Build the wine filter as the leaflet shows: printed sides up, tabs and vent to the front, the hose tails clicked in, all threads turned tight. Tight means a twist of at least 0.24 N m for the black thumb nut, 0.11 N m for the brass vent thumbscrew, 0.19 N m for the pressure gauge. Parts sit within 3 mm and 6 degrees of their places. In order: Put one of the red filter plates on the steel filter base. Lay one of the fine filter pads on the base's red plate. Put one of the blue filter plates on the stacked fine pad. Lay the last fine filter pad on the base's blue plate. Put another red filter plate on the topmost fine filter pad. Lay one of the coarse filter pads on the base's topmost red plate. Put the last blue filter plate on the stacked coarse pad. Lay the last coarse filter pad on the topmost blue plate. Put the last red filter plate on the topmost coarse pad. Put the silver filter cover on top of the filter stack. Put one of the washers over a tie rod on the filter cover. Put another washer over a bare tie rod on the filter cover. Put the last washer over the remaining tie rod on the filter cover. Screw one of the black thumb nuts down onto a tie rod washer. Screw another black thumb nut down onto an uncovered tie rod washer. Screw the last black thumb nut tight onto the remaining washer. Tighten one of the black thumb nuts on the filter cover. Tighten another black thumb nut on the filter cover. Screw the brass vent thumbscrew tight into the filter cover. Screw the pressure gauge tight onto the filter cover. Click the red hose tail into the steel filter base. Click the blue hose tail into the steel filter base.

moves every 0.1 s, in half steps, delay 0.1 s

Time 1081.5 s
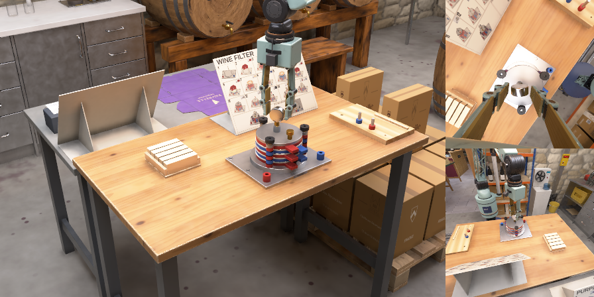C530 R541685640500600500590500455064e631546586

R500502500500424500500
R500500500500424500500
R501498502500422500500
R500500500500422500500
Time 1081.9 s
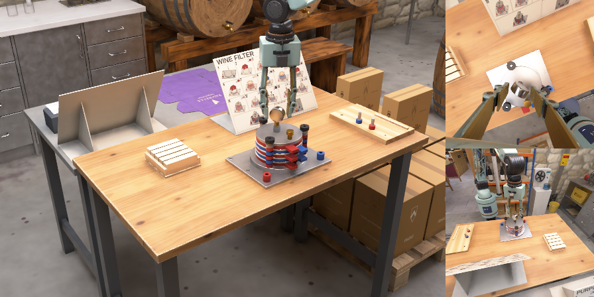C530 R541685640500600500599500514064e631546586

R500502500500424500500
R500502500500434500500
R500502500500450500500
R500500500500472500500
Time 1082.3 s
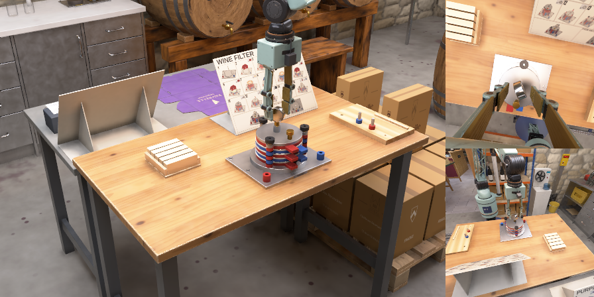C530 R541685640500600500576500566064e631546586

R500500500
hold
R500500500500500500460
R500500500500500500460
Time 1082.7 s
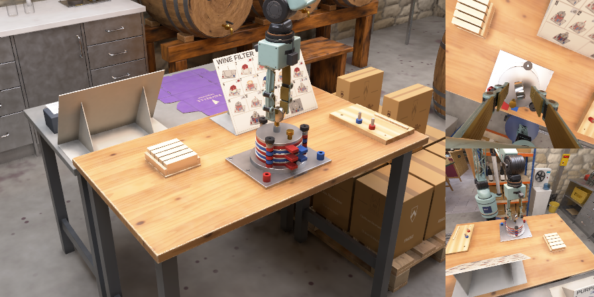C530 R541685640500600500567500575064e631546586

R500500500500500500460
R500500500500500500460
hold
hold
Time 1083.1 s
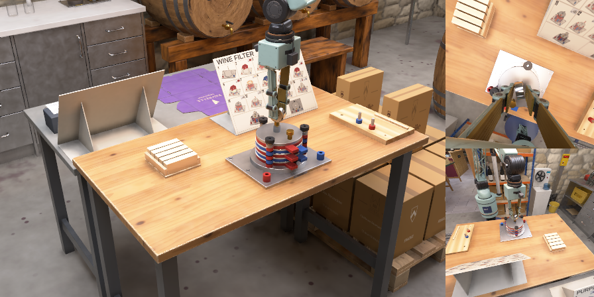C530 R541685640500600500566500575027e631546586

hold
hold
R499500498500504500500
R499500498500532500490
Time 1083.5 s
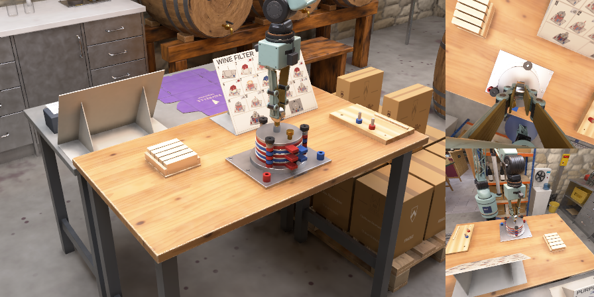C530 R541685640500600500567500574021e631546586

R500500500500562500500
R500500500500576500500
R499500498500578500500
R499500498500578500500
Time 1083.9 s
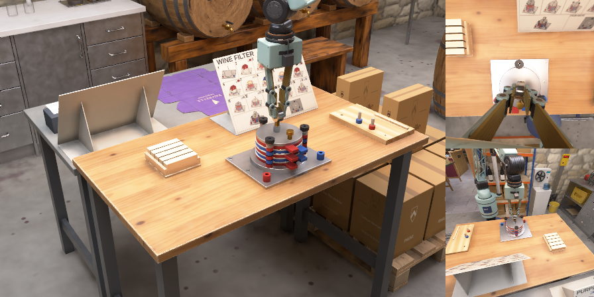C530 R541686640500600500593500536021e631546586

R500500500500578500500
R500500500500578500500
R500500500500578500500
R499500498500578500500
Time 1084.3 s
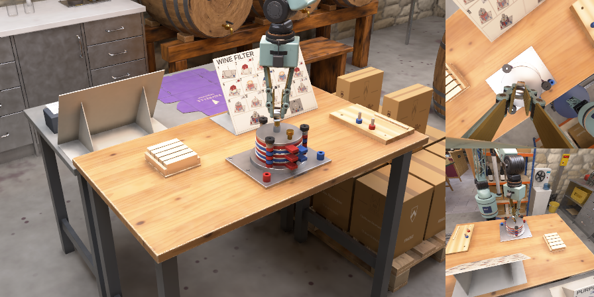C530 R541686640500600500597500476021e631546586

R500500500500576500500
R500500500500576500500
R500500500500578500500
R500498500500578500500
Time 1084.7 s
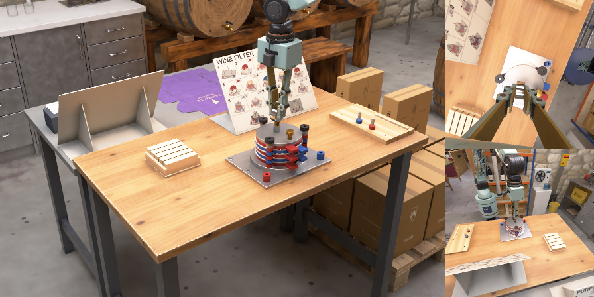C530 R541686640500600500566500425021e631546586

R500498500500578500500
R500498500500578500500
R500498500500578500500
R502498499498578501500
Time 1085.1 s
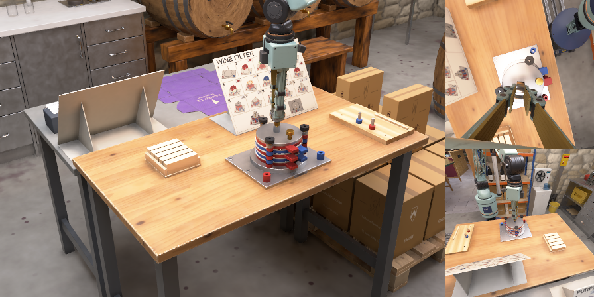C530 R541686640500600501511501401021e631546586

R502498499498578501500
R501498497500576500500
R501498497499576498500
R502498499498578501500
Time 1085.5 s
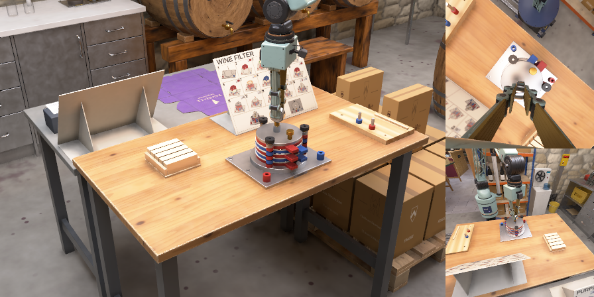C530 R541686640500600501453501412021e631546586

R502498499498578501500
R501498497497578499500
R501498497500578500500
R501498497498578501500
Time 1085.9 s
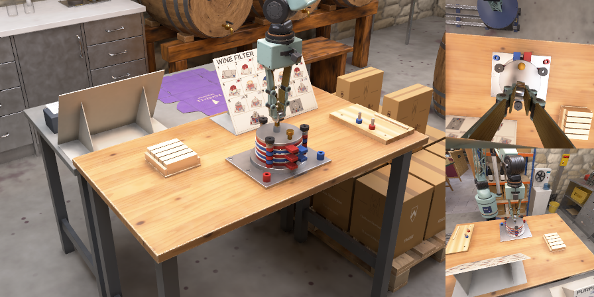C530 R541686640500600501411500455021e631546586

R501498497498578501500
R499498498498578501500
R499498498498578501500
R499498498498578501500
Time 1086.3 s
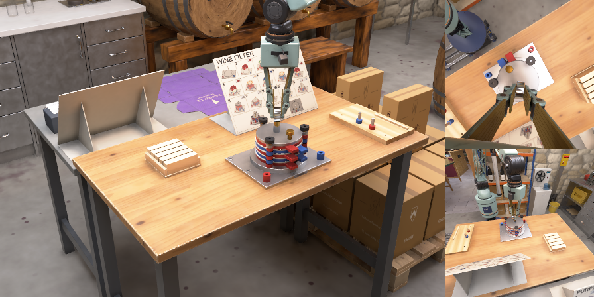C530 R541686640500600501401500514021e631546586

R499498498498578501500
R499498498498576501500
R499498498498576501500
R499498498498578501500
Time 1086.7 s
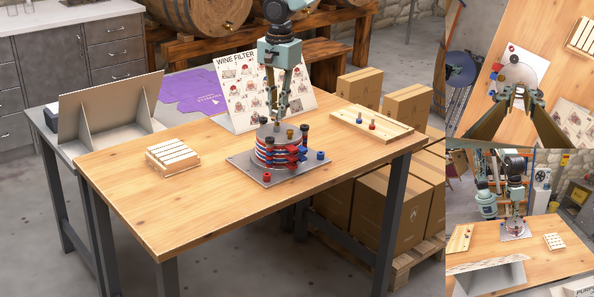C530 R541686640500600501426500568021e631546586

R499498498498578501500
R499498498498578501500
R499498498498578501500
R499498498498578501500
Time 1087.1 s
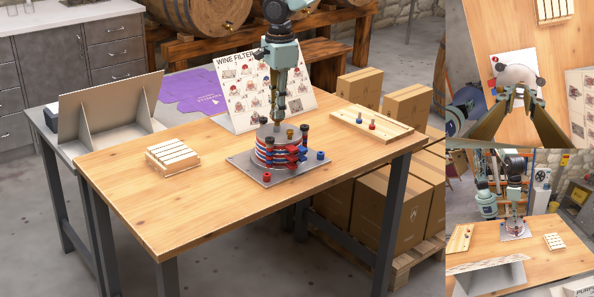C530 R541686640501600500479500598021e631547586

R499498498499574503500
R499498498501564502500
R499498498500548500500
R499498498498524501500
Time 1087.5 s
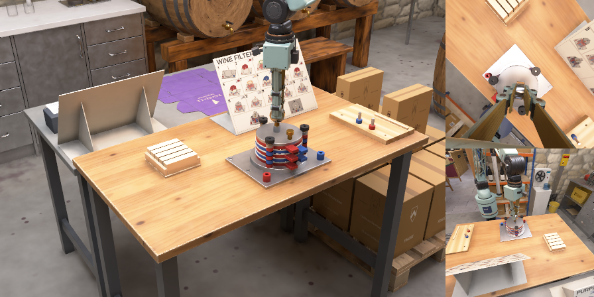C530 R541686640501600500531500595021e631547586

hold
R499496498500500500500
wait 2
R499496498500500500540
R499496498500500500540
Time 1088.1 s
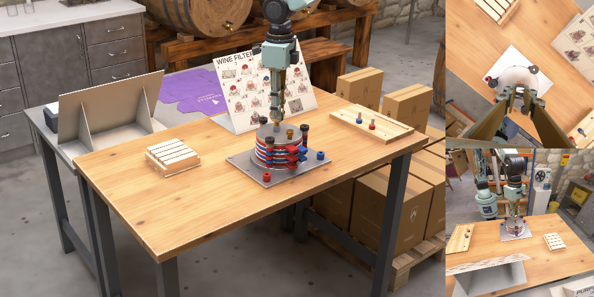C530 R541686640501600500537500593021e631547586

R499496498498500501540
R500498500500498500540
R501502502500498500500
hold
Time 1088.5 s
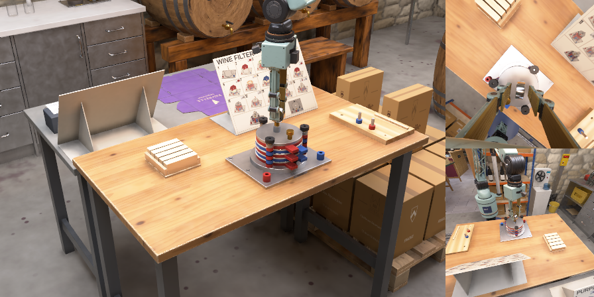C530 R541685640500600500537500593058e631546586

hold
hold
R500500500500494500500
R500500500500464500500
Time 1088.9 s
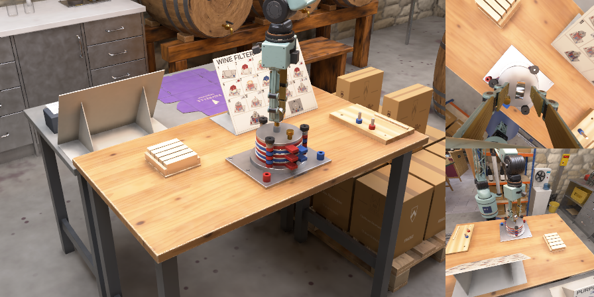C530 R541685640500600500536500593064e631546586

R500500500500434500500
R500500500500422500500
R500500500500422500500
R500500500500422500500
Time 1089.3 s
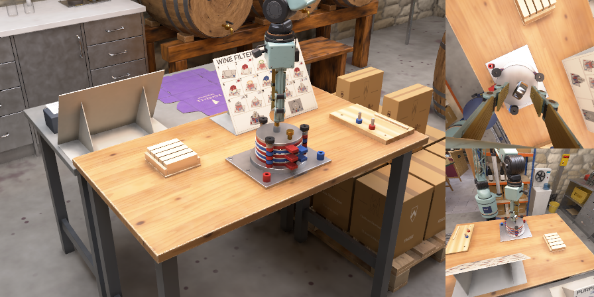C530 R541685640500600500487500599064e631546586

R500500500500424500500
R500500500500424500500
R500500500500422500500
R500500500500422500500
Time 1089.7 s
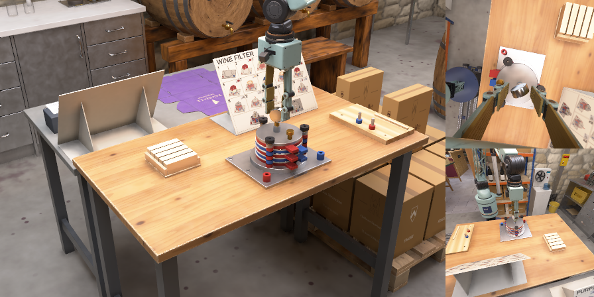C530 R541685640500600500433500574064e631546586

R500500500500424500500
R500500500500424500500
R500500500500422500500
R500500500500422500500
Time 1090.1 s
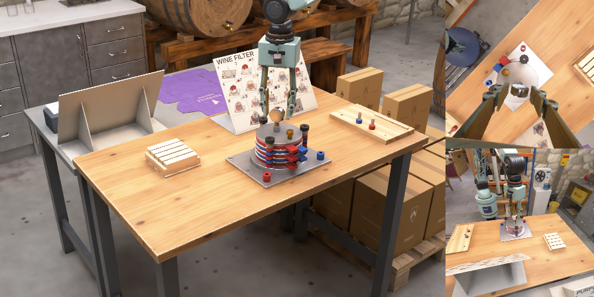C530 R541685640500600500403500523064e631546586

R500500500500424500500
R500500500500422500500
R500500500500422500500
R500500500500424500500
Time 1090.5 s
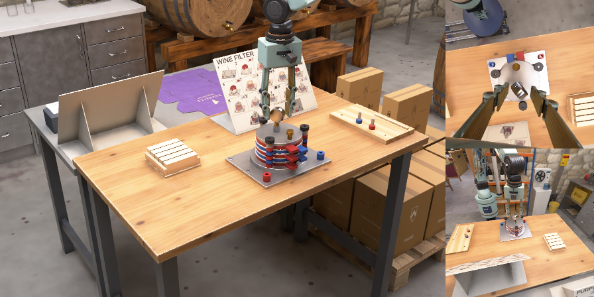C530 R541685640500600500407500463064e631546586

R500500500500424500500
R500500500500422500500
R500500500500422500500
R500500500500422500500
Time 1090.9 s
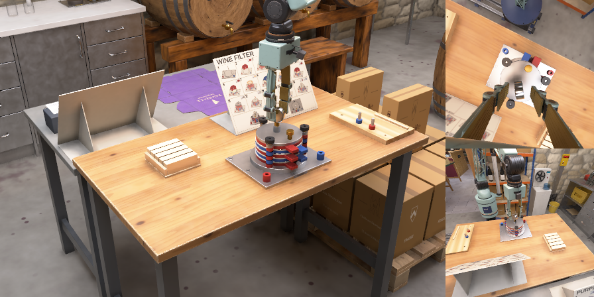C530 R541685640500600500445500416064e631546586

R500500500500424500500
R500500500500424500500
R500500500502422499500
R500500500502422499500
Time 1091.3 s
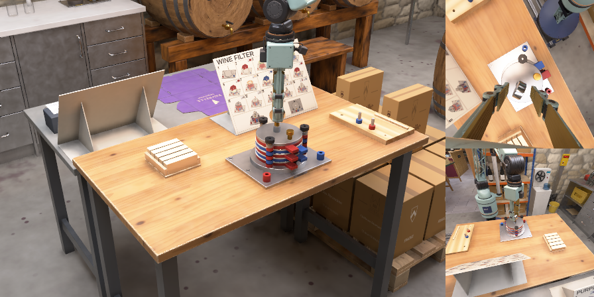C530 R541685640500600500502500400064e631546586

R500500500500424500500
R501500502500422500500
R500500500500422500500
R499500498500422500500
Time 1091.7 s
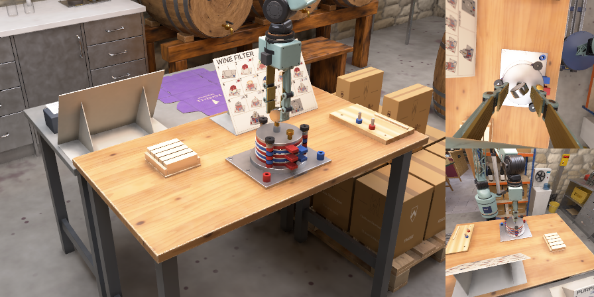C530 R541685640500600500565500424064e631546586

R500500500500424500500
R500500500500424500500
R500500500500422500500
R500500500500422500500
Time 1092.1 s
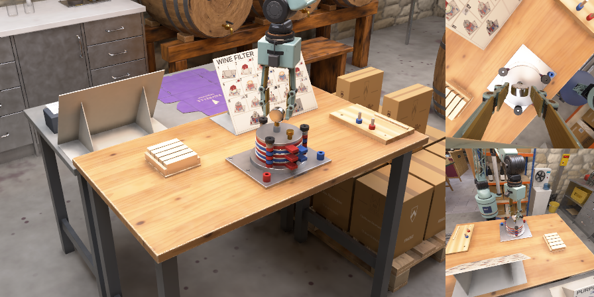C530 R541685640500600500595500468064e631546586

R500500500500424500500
R500500500500424500500
R500500500500422500500
R500500500500422500500
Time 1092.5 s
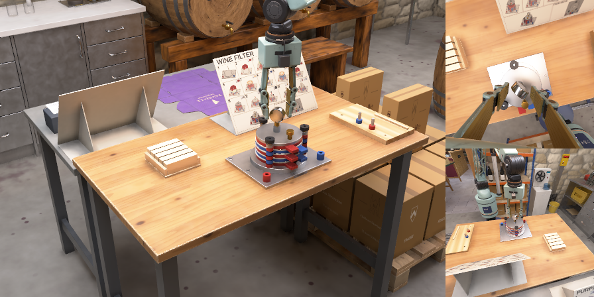C530 R541685640500600500596500528064e631546586

R500500500500428500500
R500502500500442500500
R500502500500458500500
R500502500500480500500
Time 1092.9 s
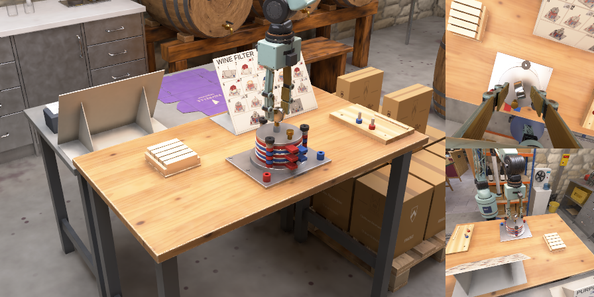C530 R541686640500600500568500573064e631546586

hold
R500500500500500500500
R500500500500500500460
R500500500500500500460
R501500502500500500460
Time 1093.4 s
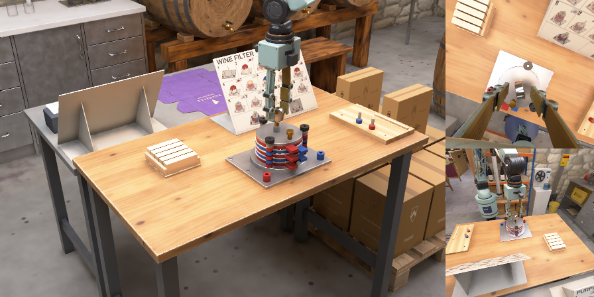C530 R541686640500600500566500575060e631546586

R500500500500500500460
R500500500
hold
hold
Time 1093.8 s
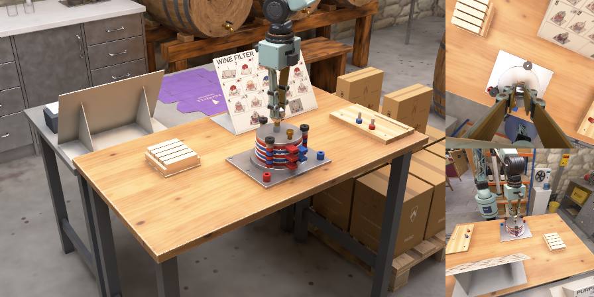C530 R541686640500600500566500575021e631546586

hold
R500500500500514500500
R500500500500544500490
R499500498500568500500
R499500498500576500500
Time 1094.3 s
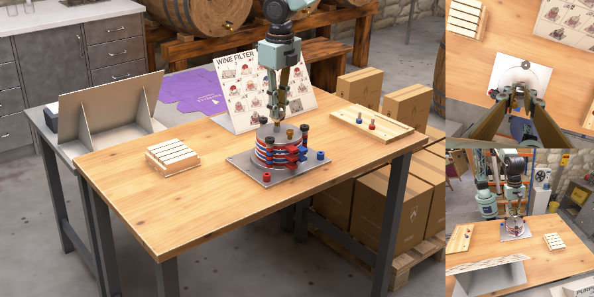C530 R541686640500600500577500563021e631546586

R500500500500578500500
R500500500500578500500
R500500500500578500500
R500500500500578500500
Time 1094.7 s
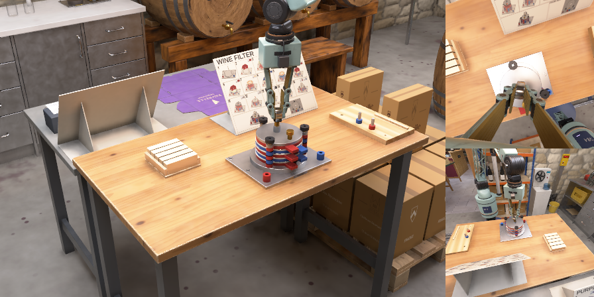C530 R541686640500600500600500508021e631546586

R500500500500578500500
R500500500500578500500
R500500500500578500500
R500500500500578500500
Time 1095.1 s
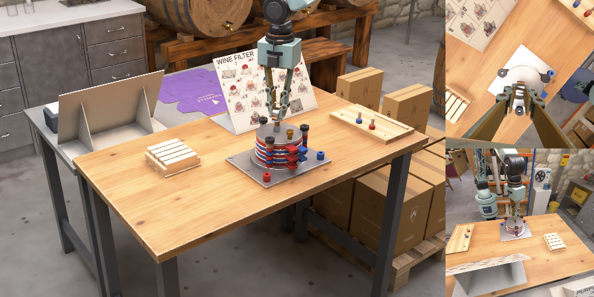C530 R541686640500600500582500443021e631546586

R500500500500576500500
R500498500500578500500
R502498499500578500500
R502498499500578500500
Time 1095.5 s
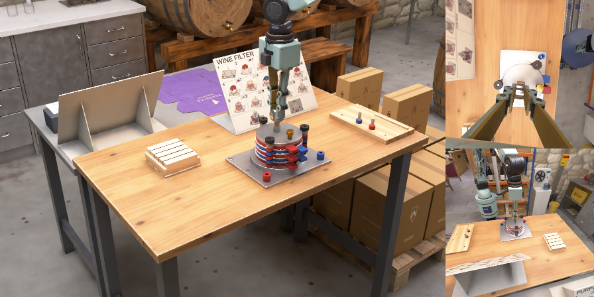C530 R541686640500600500542500409021e631547586

R502498499500578500500
R502498499500578500500
R502498499500578500500
R502498499500578500500
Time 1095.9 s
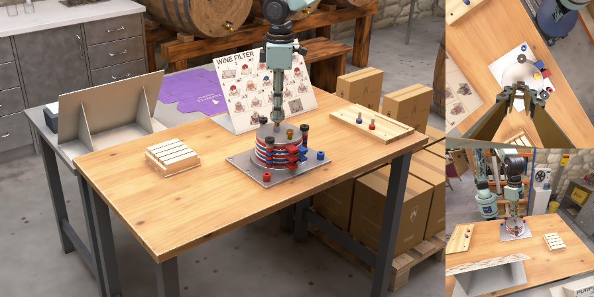C530 R541686640500600500482500402021e631546586

R501498497500576500500
R501498497500576500500
R502498499498578501500
R502498499500578500500
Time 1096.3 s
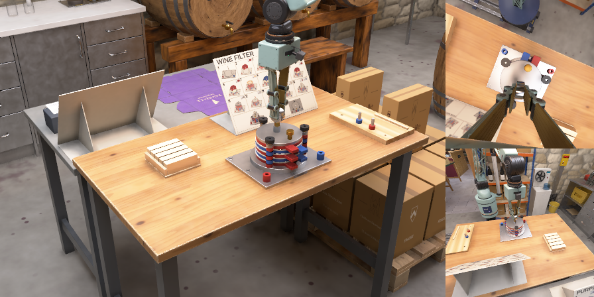C530 R541686640500600500430500429021e631547586

R501498497500578500500
R501498497498578501500
R501498497500576500500
R501498497500578500500
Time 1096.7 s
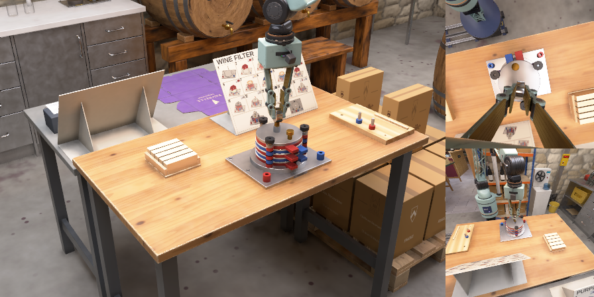C530 R541686640500600500402500482021e631547586

R501498497498578501500
R499498498498578501500
R499498498500576500500
R499498498500578500500
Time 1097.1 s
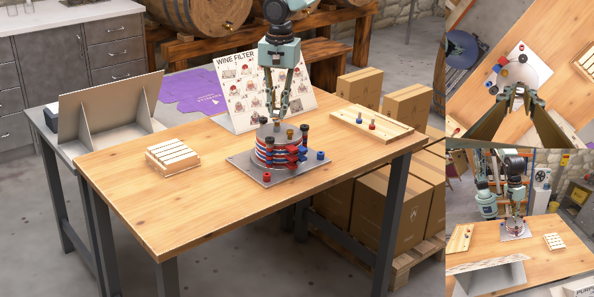C530 R541686640500600500409500542021e631547586

R499498498498578501500
R499498498500578500500
R499498498500578500500
R499498498498578501500
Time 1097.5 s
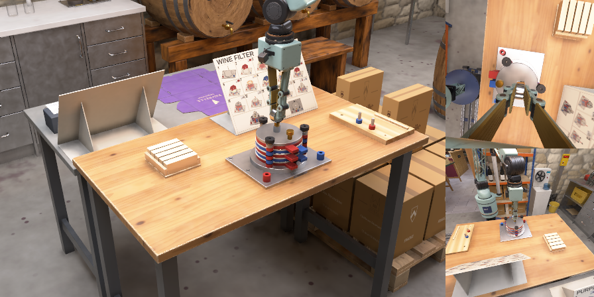C530 R541686640500600500449500586021e631547586

R499498498500578500500
R499498498500576500500
R499498498498570501500
R499498498500558500500
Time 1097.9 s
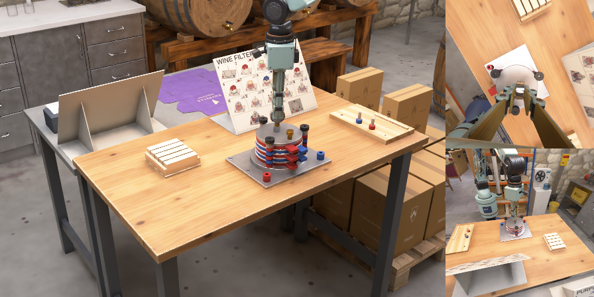C530 R541686640500600500507500600021e631547586

R499498498500538500500
R499498498498516501500
hold
hold
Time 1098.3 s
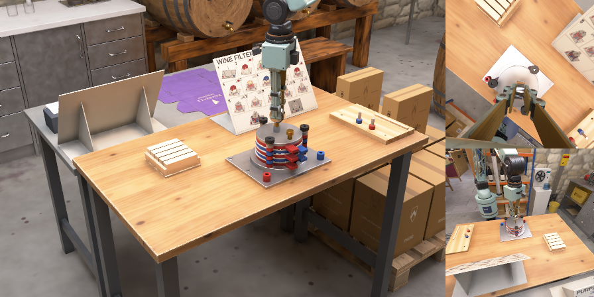C530 R541686640500600500537500593021e631547586

R499496498500500500540
R499496498500500500540
R499496498498500501540
R501500502498498501534
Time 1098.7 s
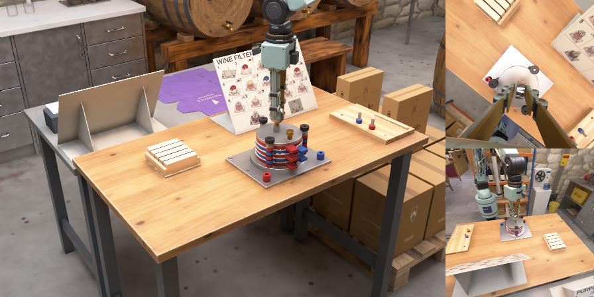C530 R541686639500600500538500593037e631547586

R501502502
R500500500500500500500
hold
hold
R500500500500482500500
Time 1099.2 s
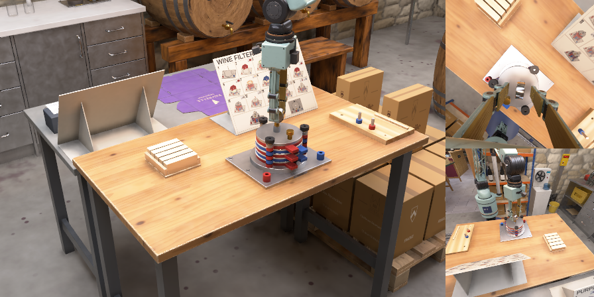C530 R541686640500600500537500593064e631547586

R500500500500448500500
R500500500500426500500
R500500500500420500500
R500500500500420500500
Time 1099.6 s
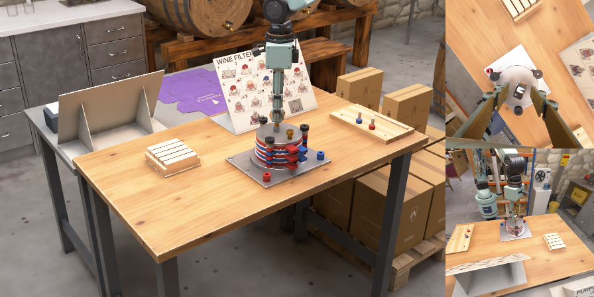C530 R541686640500600500504500600064e631547586

R500500500500422500500
R500500500500422500500
R500500500500422500500
R500500500500422500500
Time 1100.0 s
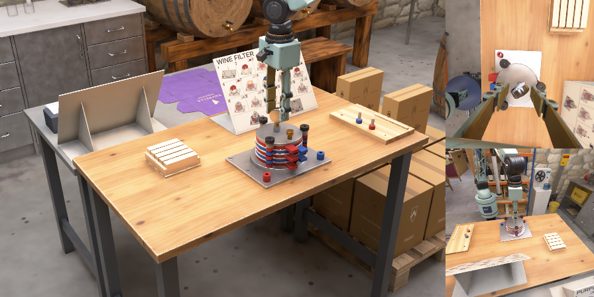C530 R541686640500600500445500584064e631547586

R500500500500422500500
R500500500500420500500
R500500500500422500500
R500500500500422500500
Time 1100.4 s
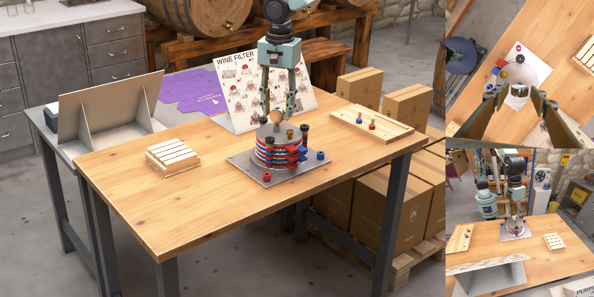C530 R541686640500600500407500536064e631546586

R500500500500420500500
R500500500500420500500
R500500500500422500500
R500500500500422500500
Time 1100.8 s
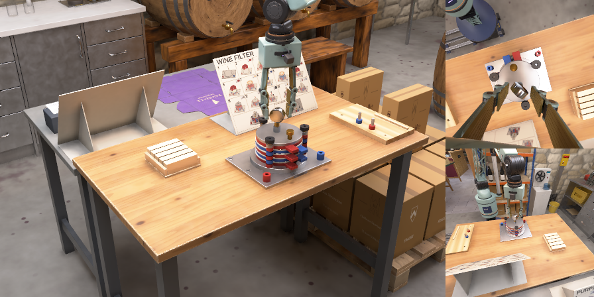C530 R541686640500600500405500467064e631546586

R500500500500422500500
R500500500500422500500
R500502500500428500500
R500502500500442500500
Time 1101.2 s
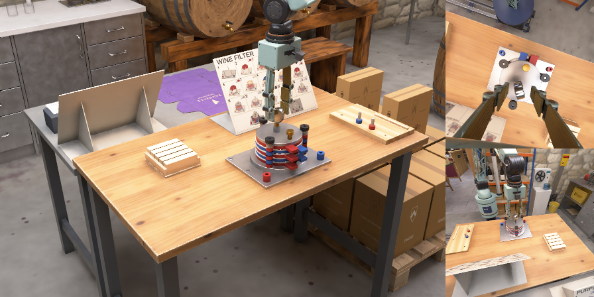C530 R541686640500600500436500424064e631546586

R500502500500460500500
R500502500500482500500
hold
hold
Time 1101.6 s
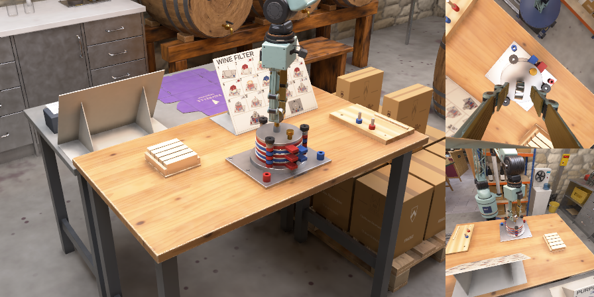C530 R541686640500600500463500407064e631547586

R500500500500500500460
R500500500500500500460
R500500500500500500460
hold
R500500500500500500465
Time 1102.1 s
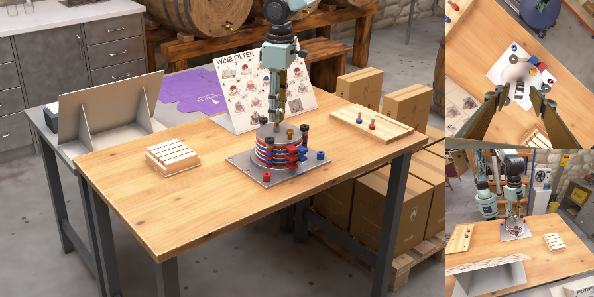C530 R541686640500600500463500407052e631547586

hold
hold
hold
R502500499500514500500
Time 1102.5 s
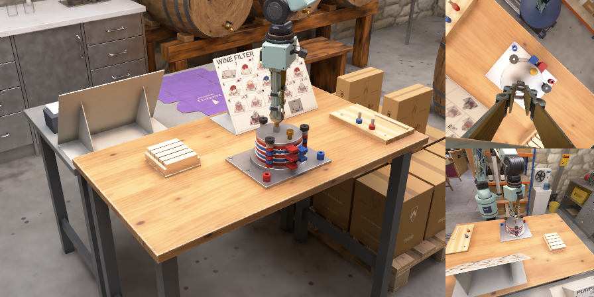C530 R541686640500600500463500407021e631547586

R501500497500544500495
R499500498500568500500
R499500498500578500500
R499498498500578500500
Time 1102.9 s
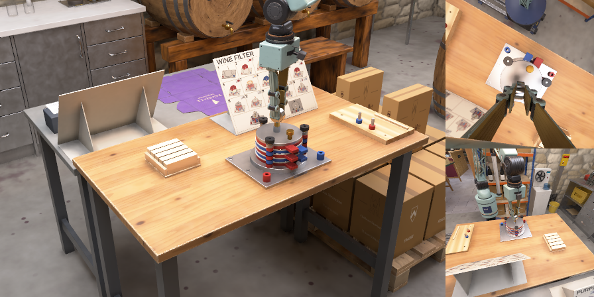C530 R541686640500600500437500422021e631547586

R501498497500578500500
R501498497500578500500
R499498498498578501500
R499498498498578501500
